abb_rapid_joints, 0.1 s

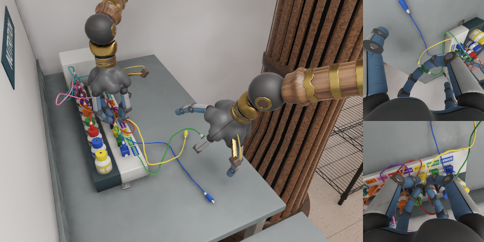R joints 35 53 -100 78 55 -71 26, 678 -107 997, 3 6 -100, 91 41 5, 28, tips 0 -24 179, 24 0 179, 0 24 179, -24 0 179. L joints 68 64 -135 108 -122 30 73, 498 154 1005, 16 -51 -85, 95 32 -1, 6, tips 0 13 161, 116 0 176, 1 -13 161, -116 0 177. Torso joints 709. Base. Camera 861 629 1562, -40 -67 -63, -86 51 1
T_ROB_R: MoveAbsJ [35.2,52.7,-99.6,78.3,55.0,-71.4,26.2], vmax, fine, tool0;
T_ROB_R: g_MoveTo 28.3;
T_ROB_R: Set_thumb [0.0,-23.7,179.1];
T_ROB_R: Set_index [24.1,0.4,178.9];
T_ROB_R: Set_middle [-0.1,24.2,178.5];
T_ROB_R: Set_ring [-24.1,0.1,179.1];
T_ROB_L: MoveAbsJ [67.8,64.3,-134.6,107.5,-122.4,30.4,72.5], vmax, fine, tool0;
T_ROB_L: g_MoveTo 6.3;
T_ROB_L: Set_thumb [0.0,12.9,161.4];
T_ROB_L: Set_index [115.8,0.0,176.4];
T_ROB_L: Set_middle [0.7,-13.0,161.5];
T_ROB_L: Set_ring [-115.8,-0.2,177.0];
Set_torso [708.8];
Set_base [0.0,0.0,0.0];

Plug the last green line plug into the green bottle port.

T_ROB_R: MoveAbsJ [36.7,52.6,-99.8,80.5,55.2,-71.7,26.1], vmax, fine, tool0;
T_ROB_R: g_MoveTo 28.4;
T_ROB_R: Set_thumb [0.0,-23.6,179.2];
T_ROB_R: Set_index [23.6,0.3,178.7];
T_ROB_R: Set_middle [0.1,24.2,178.3];
T_ROB_R: Set_ring [-24.3,0.4,179.2];
T_ROB_L: MoveAbsJ [63.8,69.6,-136.8,105.2,-105.1,21.7,57.6], vmax, fine, tool0;
T_ROB_L: g_MoveTo 0.0;
T_ROB_L: Set_thumb [0.0,-4.1,147.4];
T_ROB_L: Set_index [115.5,0.0,176.5];
T_ROB_L: Set_middle [-0.3,13.8,138.1];
T_ROB_L: Set_ring [-115.6,-0.2,177.1];
Set_base [0.1,0.0,0.0];
